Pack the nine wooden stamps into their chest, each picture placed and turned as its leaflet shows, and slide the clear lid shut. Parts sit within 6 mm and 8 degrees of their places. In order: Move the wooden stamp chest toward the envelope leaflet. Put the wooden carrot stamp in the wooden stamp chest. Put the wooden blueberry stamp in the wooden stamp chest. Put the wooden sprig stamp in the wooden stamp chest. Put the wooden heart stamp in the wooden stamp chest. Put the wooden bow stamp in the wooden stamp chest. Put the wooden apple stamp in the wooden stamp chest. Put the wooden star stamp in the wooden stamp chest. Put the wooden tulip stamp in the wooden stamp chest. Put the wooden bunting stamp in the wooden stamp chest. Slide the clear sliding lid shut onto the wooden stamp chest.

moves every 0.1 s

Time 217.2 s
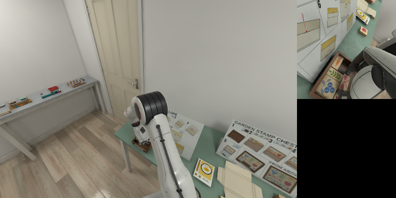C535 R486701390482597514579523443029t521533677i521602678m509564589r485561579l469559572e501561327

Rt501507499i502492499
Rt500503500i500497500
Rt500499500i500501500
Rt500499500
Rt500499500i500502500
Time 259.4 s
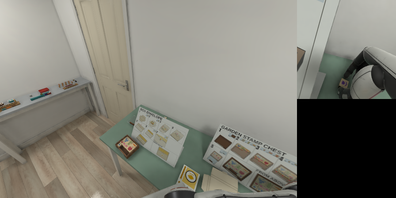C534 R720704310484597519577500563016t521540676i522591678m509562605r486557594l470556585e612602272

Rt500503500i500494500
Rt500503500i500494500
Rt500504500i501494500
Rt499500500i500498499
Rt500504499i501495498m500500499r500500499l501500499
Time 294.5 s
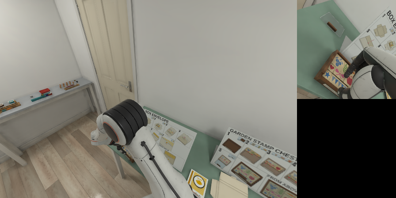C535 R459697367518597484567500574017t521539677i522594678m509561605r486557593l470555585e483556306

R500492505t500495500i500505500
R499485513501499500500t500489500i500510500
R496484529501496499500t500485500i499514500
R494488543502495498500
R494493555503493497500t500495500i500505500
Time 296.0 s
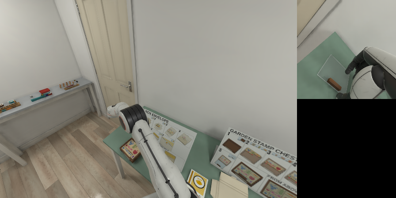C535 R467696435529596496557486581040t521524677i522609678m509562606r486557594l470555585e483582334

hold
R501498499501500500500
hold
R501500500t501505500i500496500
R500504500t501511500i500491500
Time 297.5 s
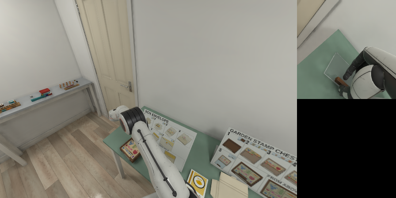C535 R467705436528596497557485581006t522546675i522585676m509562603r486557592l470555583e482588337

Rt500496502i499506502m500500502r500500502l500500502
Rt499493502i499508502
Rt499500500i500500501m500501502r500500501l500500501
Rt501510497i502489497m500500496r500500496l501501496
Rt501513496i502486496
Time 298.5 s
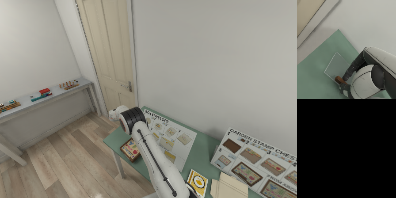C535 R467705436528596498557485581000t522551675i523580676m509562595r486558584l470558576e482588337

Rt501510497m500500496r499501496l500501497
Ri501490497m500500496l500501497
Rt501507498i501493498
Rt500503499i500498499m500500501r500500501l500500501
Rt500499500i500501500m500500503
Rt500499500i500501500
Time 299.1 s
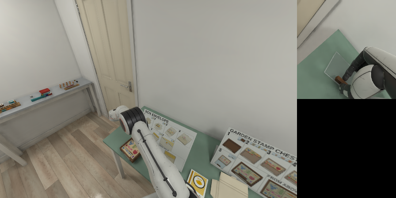C535 R467705436528596498557485581000t522550675i523582677m510562593r486558582l469559574e482588337

Rt500498500i500502500m500500501
Rt500498500i500502500
Rt500493500i499506500m500500502r500499502l501499502
Rt500489501i499511501m500500503r500498504l500499502
Rt500490501i499511501m499500503r500497505l501497505
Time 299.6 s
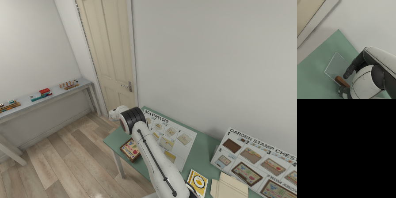C535 R467705436528596498557485581012t522543675i523589677m510562596r486557585l469558576e482588337

Ri499507501m499500503r500500503l500499504
Rt500495501m500500503r500500503
Rt500495501i499501500m500500503r500500503l500500502
Rt500495501i499501500m500500503r500500503l501500502
R501499499t500495501m500500503r500500503l501500502
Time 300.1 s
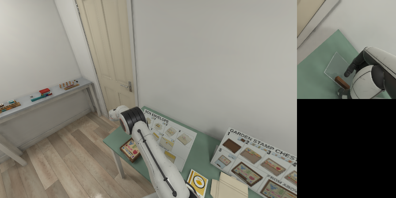C535 R467705436528596497557485581021t521537676i521597678m509562601r486556591l469556582e482588337

R501498499m500500503l500500502
Rt501496501m500500503r500501502
Rm499500503r500501502l500499502
Rt501499500l501499501
Rt501500500m500501502l501499501
hold
R501500501t501501500
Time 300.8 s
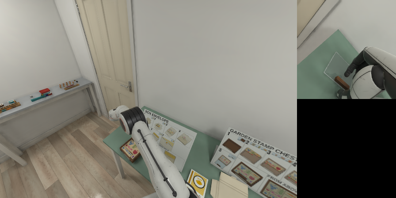C535 R467705436528596497557485581025t521534677i521598678m509562605r486557594l470555585e482588337

R502501502
Rt501502500
R502501500
hold
Rt502503500
R502501500t502503499
R502502500
R503503501501501499500
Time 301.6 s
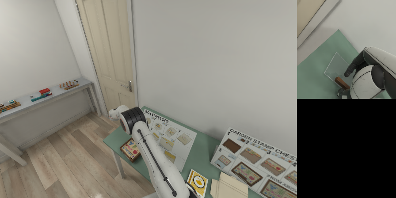C535 R467705437528596497557486581023t521536676i521598678m509562605r486557594l470555585e482588337

hold
hold
R502502499500500500500t503502500
hold
Rt503502501
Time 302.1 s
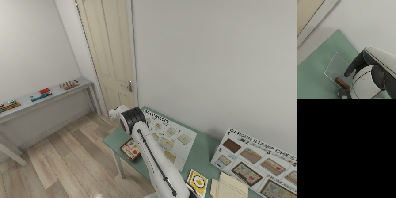C535 R467705437528596497558486580023t521536676i521598678m509562605r486557594l470555585e482589338

Rt502502501i500497500
Rt501504500i500495500
Rt501506500i500495500
Ri500494500
Rt501505500i500494500
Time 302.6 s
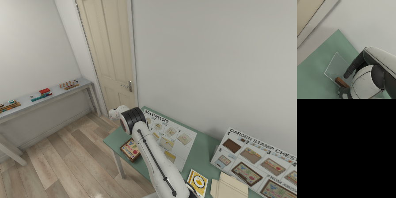C535 R467705437528596497558486580015t520541677i522591678m509562605r486557594l470555585e482589338

Rt501505500i500494500
Rt501505500i501494500
Rt501505500i501494500
Rt501506500i501494500
Rt501506500i500494500
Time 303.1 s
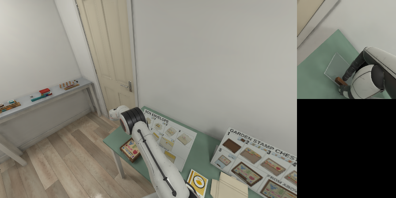C535 R467705437528596497558486580003t520548677i523581679m509562606r486557594l470555585e482589338

Rt501506500i500494500
Rt501502499i500498499
Rt501507497i501493497m500500498r500500498l500500499
Rt502513496i502488495m500499495r500500496l501500496
Rt502516495i502485494r500500496
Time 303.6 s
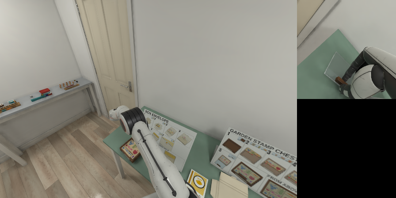C535 R467705437528596497558485580000t520550676i523579678m509562602r486557591l470555582e482589338

Rm500500495r500500496l501501496
Ri502486495m500500495r500500496l501501496
Rr500500496
Rm500500496r500501496l500501497
R502499500m500500496r500501496l500501497
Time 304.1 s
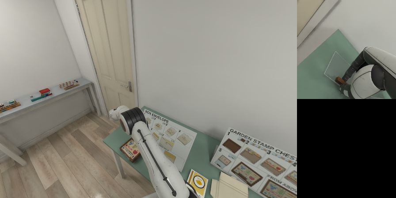C535 R467706437528596497558485580000t520550676i523579678m509562595r487557585l470557576e482589338

R502491500
R500481498t503512497i502488496m500500496r499501497l500501497
R493473492t503511497i502489496m500501496r499501497
R485470484500499500500t502506498i501494498r499502498l500501498
R473471471500497499500t501507498i501493498m500501498l500501499
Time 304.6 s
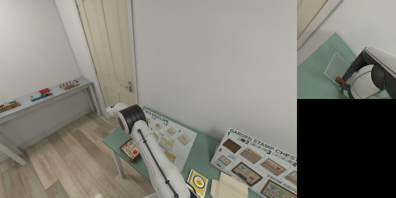C535 R462694432528596498557485581000t521550676i523579678m509563590r486559580l469559573e482582333

R464474460500497499500t501509498i501491498m500501499r500502499
R461478452500497499500t502511498i502489497r500502499
R463481448500497498500t502512497i502488496
R466484444500497498500t502513496i502486495
R470488440t502515495i502485494
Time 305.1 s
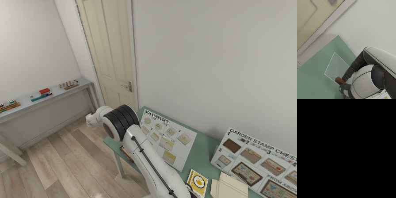C535 R444684408531595501551482584000t520550677i523579679m509564589r486561580l469559572e475570318

R475491437499501499500t503515495
R480494435499504499500
R486498433499506500500
R493501434499508500500
R498507433499510500500
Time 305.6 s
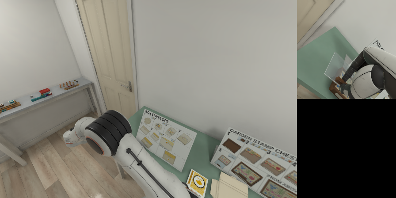C535 R434682373531595500557481580000t520550676i523579678m509564589r486561580l469559572e471563302

R501513434499510500500
R504517442498509500500
R505520451498508501500
R505518464499506501500
R505513476499504500500
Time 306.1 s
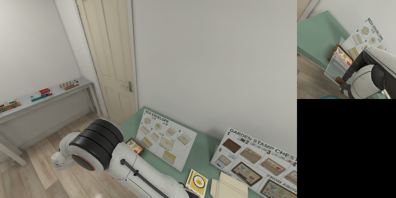C534 R435692343529596496569482570000t520550676i523579678m509564589r486561580l469559572e467563293

R504506487
R502502496
hold
R501499500499501500500
hold
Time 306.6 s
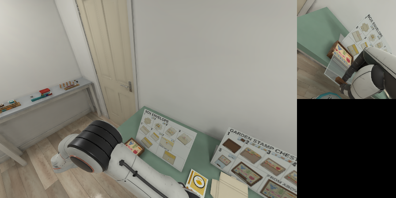C535 R436693341529595495570482569000t520550676i523579678m509564589r486561580l469559572e467564292

R501500500
R501503500499499500500
R501505500
R501506501
R501506501499499500500
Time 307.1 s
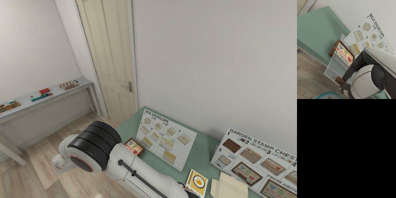C535 R436696341530595494569483570000t520550676i523579678m509564589r486561580l469559572e466565293

R503505502
R505503504
R505502504499500502500
R504501503498500503500
R503500501
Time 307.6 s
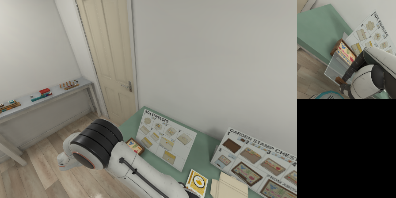C535 R437698343528596491569487571000t520550676i523579678m509564589r486561580l469559572e466565295

hold
hold
R503499502
R505499505
R507499507
R508500507501500499500
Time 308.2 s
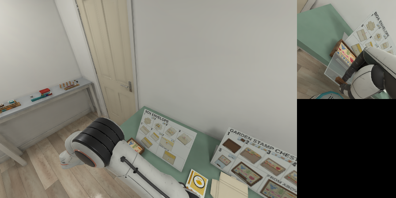C535 R438698344527596491569487571000t521550676i523579678m509564589r486561580l469559572e467564296

R509500508
R510500509t502512497i502488496
R509500509t501508498i501492497m500500499
R508500508501500499500t502506498i501494498
R505499504m500500501
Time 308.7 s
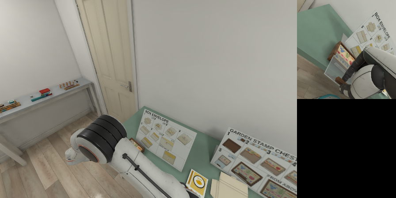C535 R443698350529595492569485571001t520549677i523579678m510564589r486561580l469559572e468564298

hold
hold
R506499504500500501500t501505499i501495499
R511498510499500502500t500502500i500498500
R516498515t500499500i500501500
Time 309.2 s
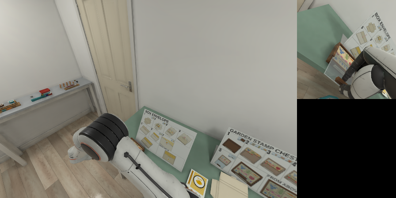C534 R445698352528596492569485571002t521549676i523579678m510564590r486561580l469559572e470563299

R517499517t500499500
R518499518t500498499i500502499
R518499518t500498500i499503500m500500499
R516499516t500497500i499504500
R514499514
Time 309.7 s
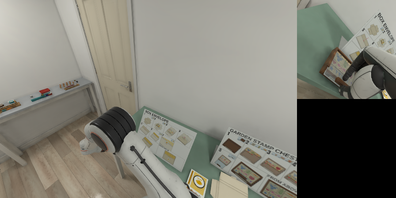C535 R454698361527596491569487571006t520546676i523582678m510564590r486561580l469559572e475561304

R510499509
R507499506
hold
hold
Rt501503499
Rr501500500l499500500
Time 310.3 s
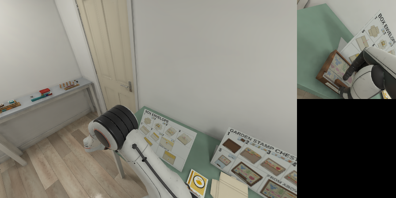C535 R457698365528596491569486571011t520542677i522584678m510564589r486561580l469559572e476561305

Rt502504499
hold
Rt502501499i500506500m500500503r499499502l502499503
R500498499t502495499i499512500m500498509r500496505l501499504
R499496498t502492499i499512500m499499506r499498508l501497507
R500492498t501492500i499507500m499497507r499499505l500499504
R500488498t499498501m500498506r500500503
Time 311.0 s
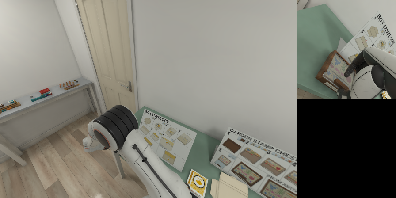C535 R457697365528596492569486571023t522536676i522596678m509563597r486557587l469556578e476560305

R499481497t499501501r500500503l501500502
R496475494m500500503
R491470488m499501503r500500503l501500502
R487469483r500500503l500500502
R483470480m500501502r500500503l500500502
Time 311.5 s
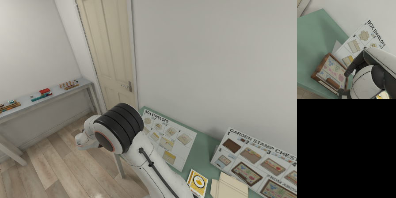C535 R452683360527596492569486571023t522535677i521598678m509561604r486557591l469557582e481554298

R482473478l500500502
R485479481m500501501l501499502
R489486486
R495494493
R499498498
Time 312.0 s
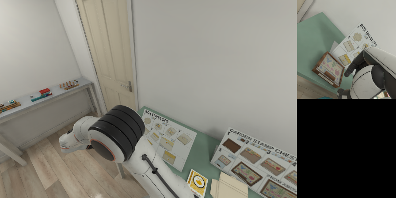C534 R445673352528596492569486571023t522535677i521598678m509562605r486557593l470556585e482552293

hold
hold
hold
hold
hold
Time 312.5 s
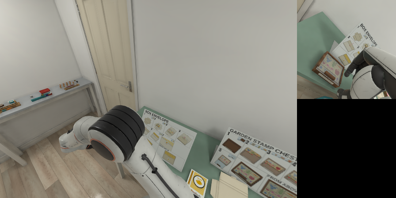C535 R445673352528596492569486571023t522535677i521598678m509562605r486557593l470556585e482552293

hold
hold
hold
hold
hold
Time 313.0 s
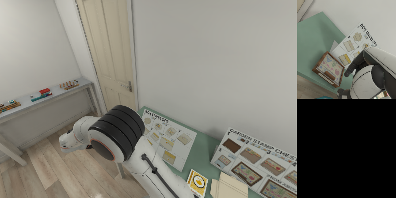C535 R445673352528596492569486571023t522535677i521598678m509562605r486557593l470556585e482552293

done
